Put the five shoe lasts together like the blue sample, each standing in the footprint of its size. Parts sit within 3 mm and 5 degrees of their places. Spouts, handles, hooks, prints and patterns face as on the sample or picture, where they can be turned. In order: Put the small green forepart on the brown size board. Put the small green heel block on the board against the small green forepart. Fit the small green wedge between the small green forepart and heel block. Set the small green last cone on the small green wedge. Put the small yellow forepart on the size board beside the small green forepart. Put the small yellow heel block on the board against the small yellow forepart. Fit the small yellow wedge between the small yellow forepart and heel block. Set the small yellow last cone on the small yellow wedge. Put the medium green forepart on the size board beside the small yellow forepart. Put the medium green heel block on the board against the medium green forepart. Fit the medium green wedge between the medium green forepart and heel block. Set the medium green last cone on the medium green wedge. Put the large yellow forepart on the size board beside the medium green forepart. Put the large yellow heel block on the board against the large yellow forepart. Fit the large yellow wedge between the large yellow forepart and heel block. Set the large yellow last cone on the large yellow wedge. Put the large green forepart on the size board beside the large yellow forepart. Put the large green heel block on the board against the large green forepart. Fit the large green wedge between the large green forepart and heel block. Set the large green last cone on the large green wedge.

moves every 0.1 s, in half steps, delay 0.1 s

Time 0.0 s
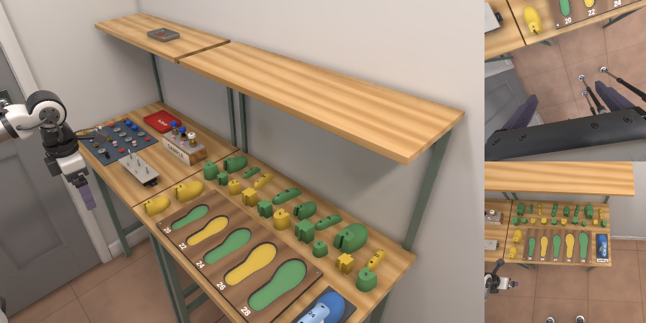C536 R394636410500600499562499421110e326593353

hold
B504501501
B514505503
B529511506
B543516508
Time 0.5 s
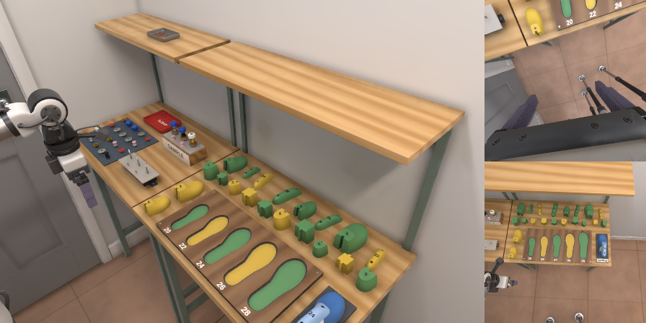C536 R395635414500600499562499422110e329593358

B553520511
B558522512
B558522512
B554520511
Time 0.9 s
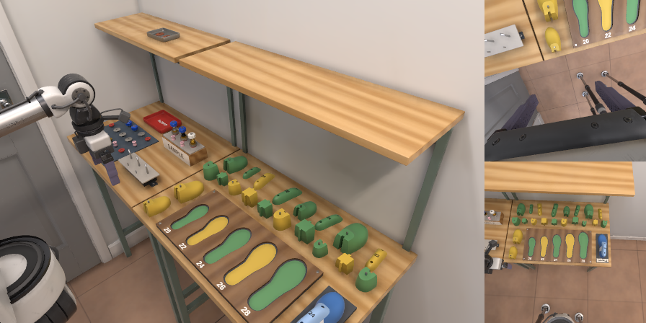C536 R403636434500600499564499424110e336593372

B546517509
B534513507
B520508504
hold
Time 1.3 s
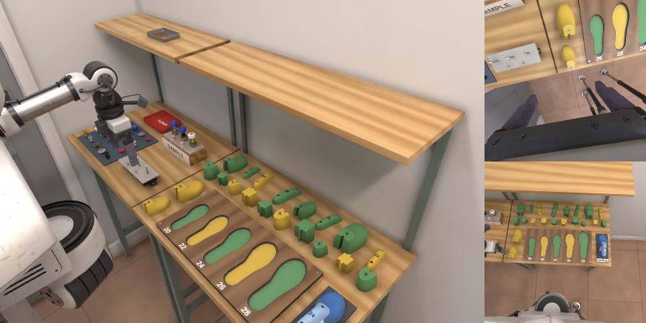C536 R409636453500600499566499425110e345593391

hold
hold
hold
hold
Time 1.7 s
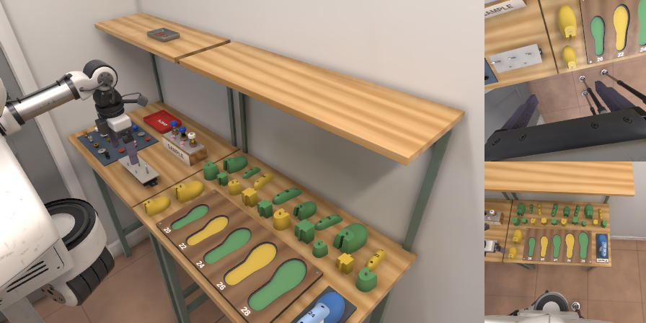C536 R408636452500600499566499425110e344593391

hold
hold
R500504500
R500516500e500514500
R500532500e500532500
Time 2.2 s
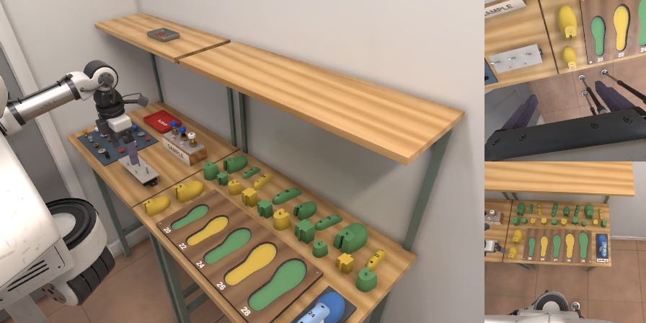C536 R408637452500600499566499425110e344594391

R500546500e500546500
R500554500e499552501
R500552500e499548501
R500546500e500544500
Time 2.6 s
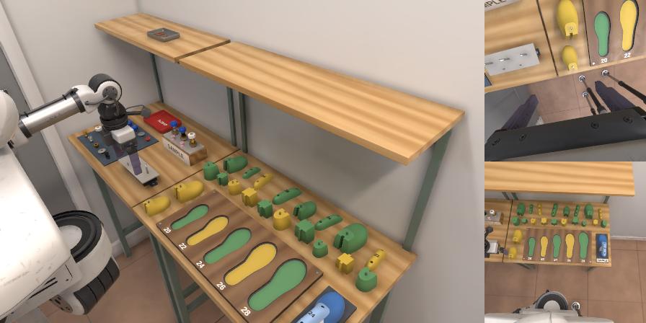C536 R408648452500600499566499425110e344603391

R500542500e500544500
R500542500e500544500
R500532500e503536500
Re504518498
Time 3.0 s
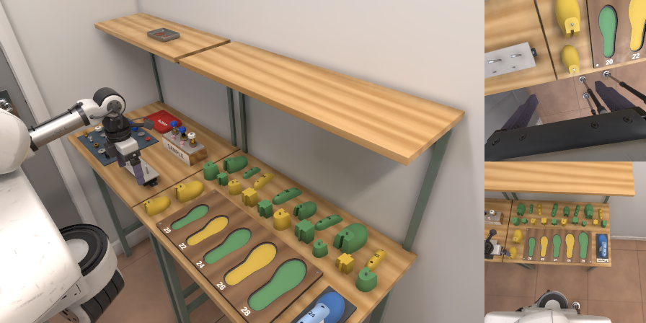C536 R408656452500600499566499425110e344612391

hold
hold
hold
hold
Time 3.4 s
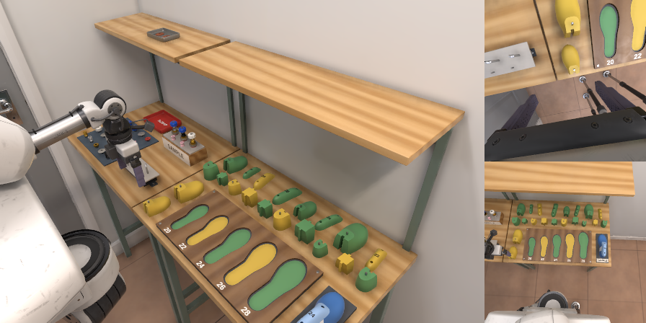C536 R408656452500600499566499425110e345612391

R506504500500500500460
R517508500500500500460
R545512496500500500460
R573514493
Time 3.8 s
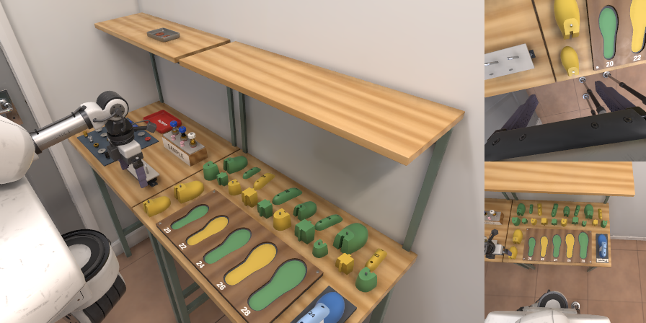C536 R412657452500600499566499425100e346612393

R603514491500502500461
R620516490e561482567
R631518490e571502582
R633518489e577518587
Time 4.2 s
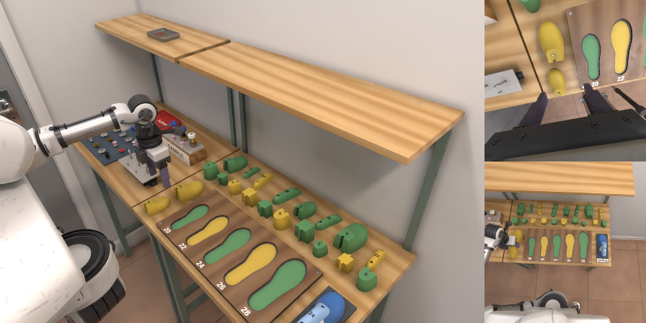C536 R435660450499600499566500425063e358611407

R633520489500502497500e585516582
R633520489e593502570
R633522489e603496563
R633522489e609496557
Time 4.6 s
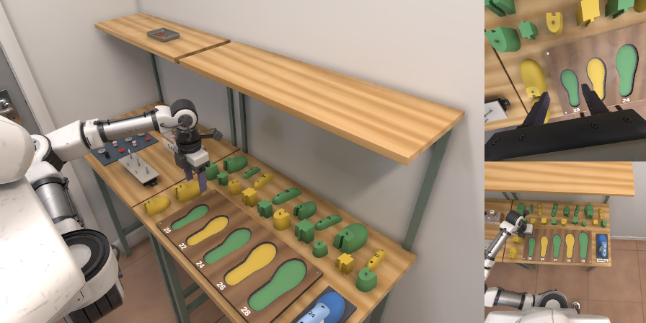C536 R463665448500600499565499424061e377612422

R633522489e613522558
R633520489501502499500e617536554
R633522489e621528541
R633522489e624514527
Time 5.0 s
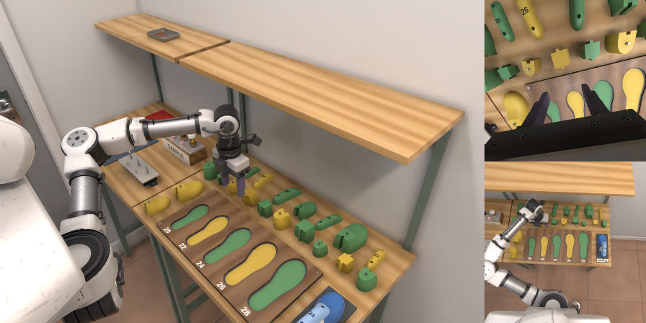C536 R490669446500600499565499424061e401617433

R633520489e625512517
R633520492500502497500e627516509
R631520490e629516499
R629520490e624518489
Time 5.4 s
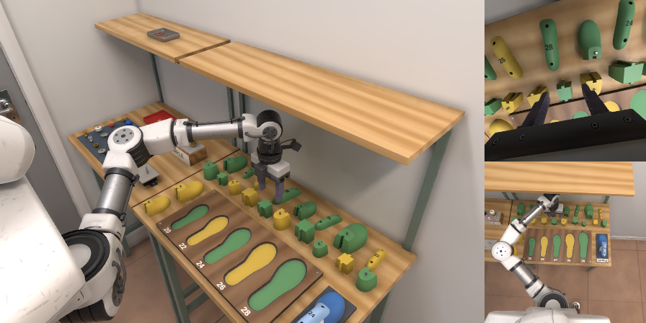C536 R517673444500600499564499423061e427620435

R613520492e610518484
R590520495501502499500e592518483
R558516497e556516487
R530514501e531510494
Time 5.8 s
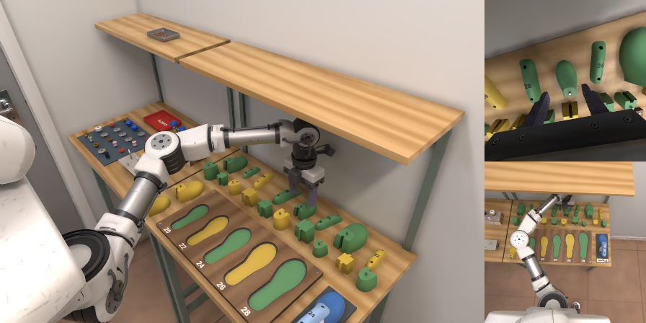C536 R536677442500600499563499423061e447623432

R510508501
hold
R499500501
hold
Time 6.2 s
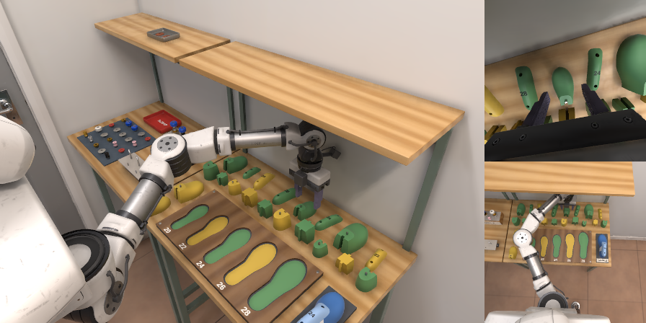C536 R537679442500600499563499423061e448624431

hold
hold
R500510503500498503493
R499520507
R499530504
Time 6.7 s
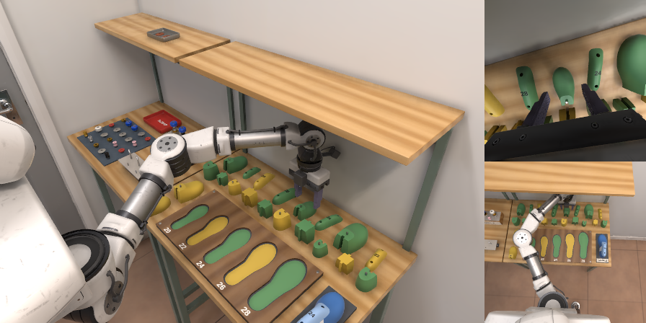C536 R537680442500600499564500423061e448625431

R497532503
R500532500
R500528500
R501520499
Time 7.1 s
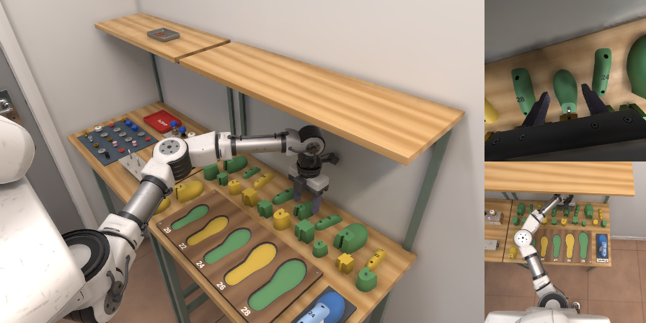C536 R537686443499600499564500423056e448628432

R500512500500500500493
hold
R500502500500500500493
hold
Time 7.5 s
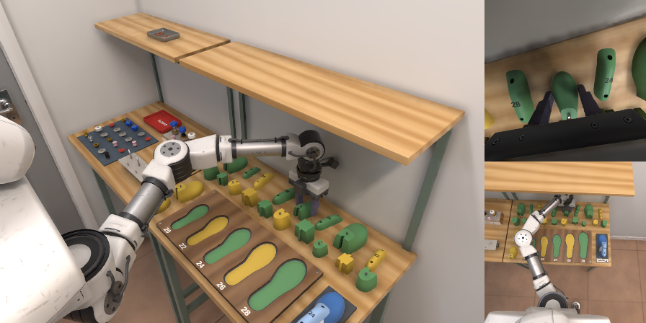C536 R537688443499600499564500423048e448629432

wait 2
R500500500
R500492500e500486497
R499478501e500482497
R494456500e497478497
